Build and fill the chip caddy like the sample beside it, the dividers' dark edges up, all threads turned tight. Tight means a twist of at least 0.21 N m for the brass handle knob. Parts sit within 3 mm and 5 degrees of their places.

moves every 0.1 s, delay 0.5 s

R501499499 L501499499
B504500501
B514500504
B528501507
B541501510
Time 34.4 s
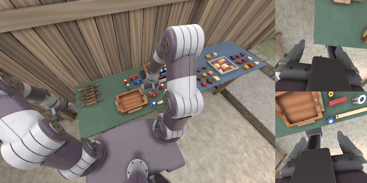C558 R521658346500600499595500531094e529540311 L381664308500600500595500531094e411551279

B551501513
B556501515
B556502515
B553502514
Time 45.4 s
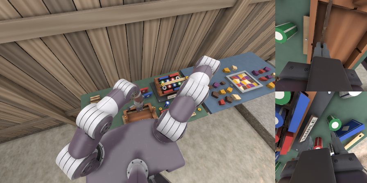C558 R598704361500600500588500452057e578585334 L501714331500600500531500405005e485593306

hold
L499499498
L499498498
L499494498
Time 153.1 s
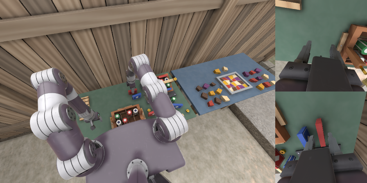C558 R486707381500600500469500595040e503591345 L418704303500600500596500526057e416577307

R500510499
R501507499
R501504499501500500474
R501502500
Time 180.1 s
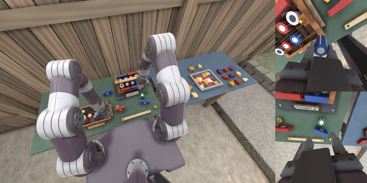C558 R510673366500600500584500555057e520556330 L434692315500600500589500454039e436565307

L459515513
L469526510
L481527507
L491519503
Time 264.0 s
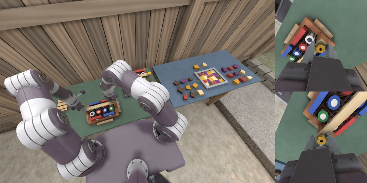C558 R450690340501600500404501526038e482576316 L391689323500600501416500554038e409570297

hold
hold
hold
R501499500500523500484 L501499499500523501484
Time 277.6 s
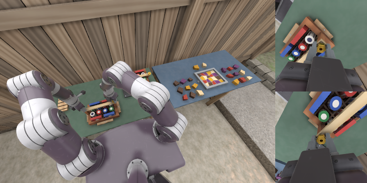C558 R450692340501600500408501540029e482577316 L391691323500600500427500568028e410571298

R502499499501558500500 L502498499500558500500
R502499499500558500500 L502498499500558500500
R502499498500558500500 L502498499500558500500
R502499498501558500500 L502498499500558500500
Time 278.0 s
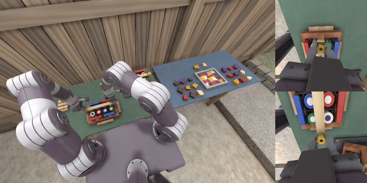C558 R450692340501600499468501595028e483577316 L392691323500600501502499600027e410571297

R502499498501555500500 L501498499500555500500
R502499498500543500500 L501498499500543500500
R502499498500527500500 L501498499500527500500
R502499498500520500500 L501498499500520500500
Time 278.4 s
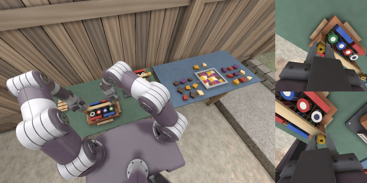C558 R450692340501600499548500588028e483577316 L392691323500600500575500567027e410571297

R502499498500518500500 L501498499500518500500
R502499498500518500500 L501498499500518500500
R502499498500518500500 L501498499500518500500
R502499498500518500500 L501498499500518500500
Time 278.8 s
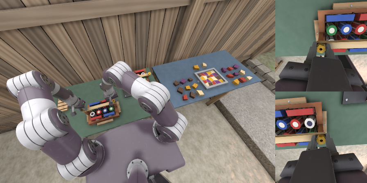C558 R450692340501600500593499537028e482577315 L391691323500600500600500504027e410571297

R502499498500517500500 L501498499500517500500
R502499498500513500500 L501498499500513500500
R501499499500497500500 L501499499500497500500
hold
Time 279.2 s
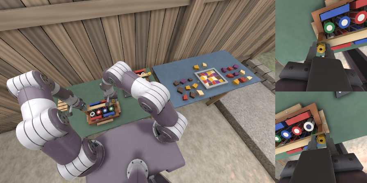C558 R450692340501600500599499511028e482577315 L391691323500600500597500478027e410571297

hold
hold
hold
R501499500500505500500 L501499499500506500490
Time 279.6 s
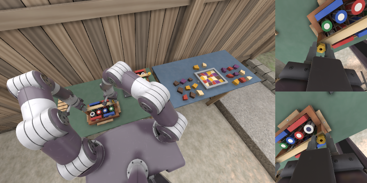C558 R450692340501600500600499492029e482577316 L391691323500600500591500459027e410571297

R501499500500511500500 L501499499500512500500
R501499500500512500500 L501499499500514500500
R501499499501509500500 L501499499500511500500
R501499499501505500500 L501499499500507500500
hold
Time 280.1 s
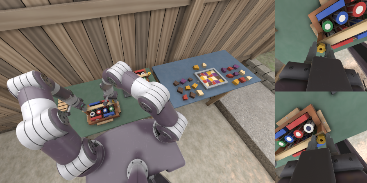C558 R450692341501600500600499498028e482578316 L391691323500600500594500465027e409571298

hold
R501499499500504500500
R501499499500506500500
R501499499500506501500
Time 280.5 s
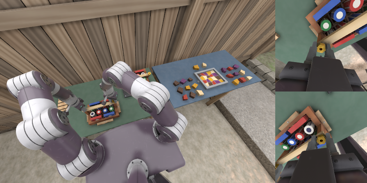C558 R450692341501600500599499485029e482578316 L391691323500600500587500451027e409571297

R501499499500505501500
hold
hold
R501499500500504500500
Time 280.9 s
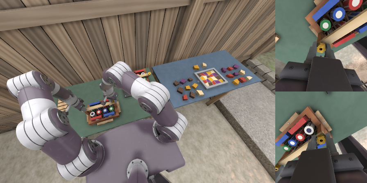C558 R450692341501600500598499482029e482577316 L391691323500600500586500450027e409571297

R501499500500507500500
R501499500500507500500
R501499499500505500500
R501499499500503500500
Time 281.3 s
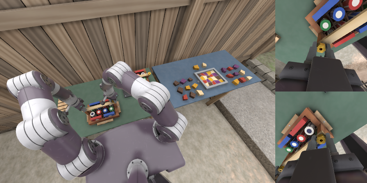C558 R450692341501600500597499476029e482577316 L391691323500600500586500449027e409571297

hold
hold
R501499499500508500500
R501499499500515500500
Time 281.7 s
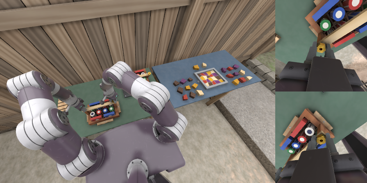C558 R450692341501600500595499469028e482577316 L391691323500600500586500449027e409571297

R501499499500518500500
R501499499500518500500
R501499500500518500500
R501499500501518500500
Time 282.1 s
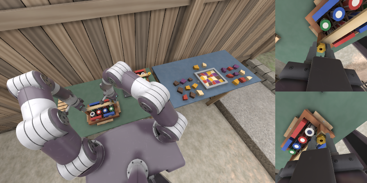C558 R450692341501600500594499467028e482577316 L391691323500600500586500449027e409571297

R501499499500499500500 L501499499500500500500
hold
hold
hold
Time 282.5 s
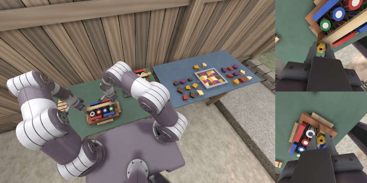C558 R450692341501600499584499446027e482578316 L391691323500600500586500449027e409571297

hold
R501499500500505500500
R501499500500511500500
R501499500500512500500
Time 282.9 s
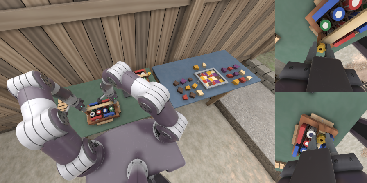C558 R450692341501600499581499441027e482578316 L391691323500600500586500449027e409571297

R501499499500510500500
hold
R501499499500503500500
hold
hold
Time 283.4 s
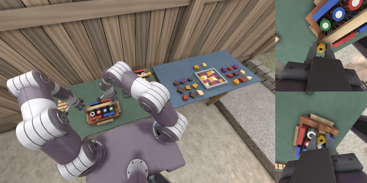C558 R450692341501600499575498434028e482578316 L391691323500600500586500449027e409571297

R501499499500504500500
R501499499500506500500
R501499499500506500500
R501499500500505500500
hold
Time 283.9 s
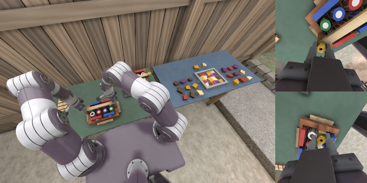C558 R450692341502600499571498430028e482578316 L391691323500600500586500449027e409571297

hold
R501499499501503500500
R501499499501506500500
R501499499500506501500
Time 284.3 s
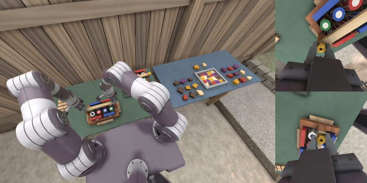C558 R450692340502600499567498426028e482578316 L391691323500600500586500449027e409571297

R502499499500505501500
R502499500500503500500
hold
hold
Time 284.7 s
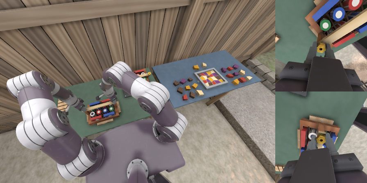C558 R450692341502600499565498424028e482578316 L391691323500600500586500449027e409571297

R502499499500503500500
R501499499500505500500
R501499499500506500500
R501499499500505500500
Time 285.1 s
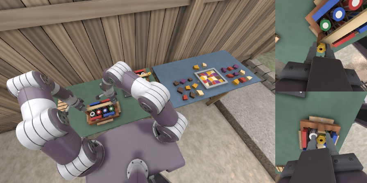C558 R450692341501600499560499420028e482577316 L391691323500600500586500449027e409571297

hold
hold
R502499499500504500500
R502499499500506500500
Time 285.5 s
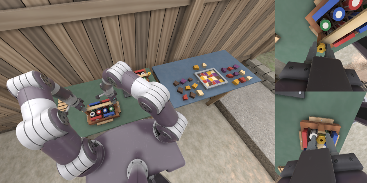C558 R450692340501600499557499418029e482578316 L391691323500600500586500449027e409571297

R502499499500506500500
R501499499500504500500
hold
R501499499500501500500
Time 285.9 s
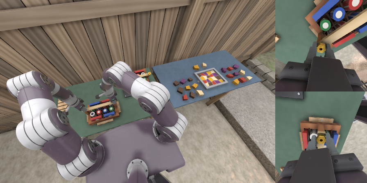C558 R450692340501600499554499416029e482578316 L391691323500600500586500449027e409571297

hold
hold
R501499499500501500511 L501499499500501500513
hold
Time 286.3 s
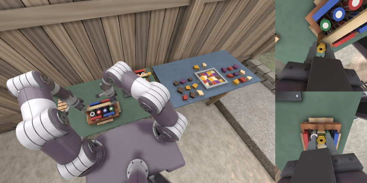C558 R450692341501600499549499413029e482577316 L391691323500600500586500449027e409571297

hold
hold
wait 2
R502490500 L501490499
R505481500 L498481498
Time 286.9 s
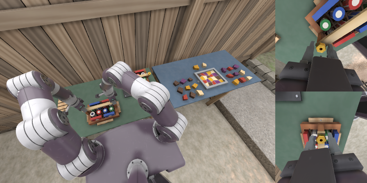C558 R450692340501600499548499412040e482578316 L391691323500600500586500449040e409571297

R516477502 L488476494
R528478505501499501520 L476478488500499500520
R541482509 L463482483
R550486511500500500529 L454486479499500500539
R553490512 L451490478
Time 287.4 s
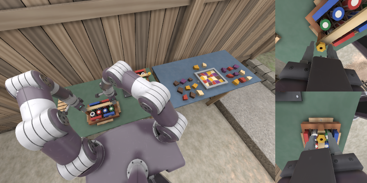C558 R450689341501600499548499412040e483577315 L391688323500600500586500449040e410570297

R550493511 L455493480
R538500508 L467500485
R523506504 L482506491500500501500
R510507502 L492506496
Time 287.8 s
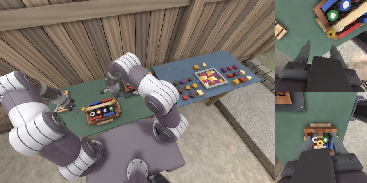C558 R463681344500600500548500413074e490567316 L379680318500600500586500449074e406565291

hold
hold
R502499499
hold
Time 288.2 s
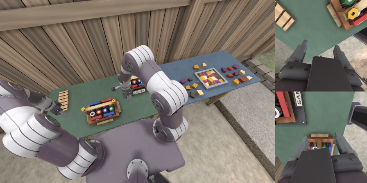C558 R480680348500600500548500412080e502562319 L362679311501600500586499449080e397567284

hold
hold
hold
hold
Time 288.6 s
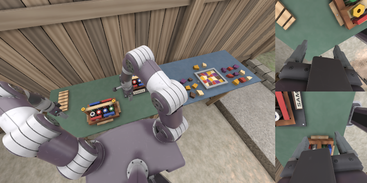C558 R481681348500600500548500412080e502563320 L361680310500600500586500449080e395568284

hold
hold
hold
hold
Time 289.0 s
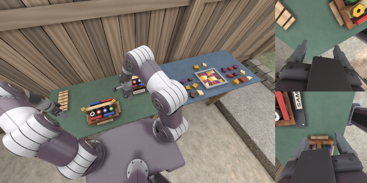C558 R481681348500600500548500412080e502563320 L361680310500600500586500449080e395568284

hold
hold
hold
hold
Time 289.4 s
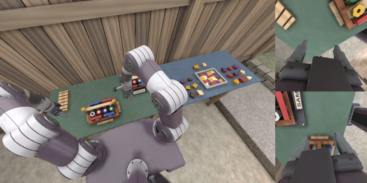C558 R481681348500600500548500412080e502563320 L361680310500600500586500449080e395568284

done
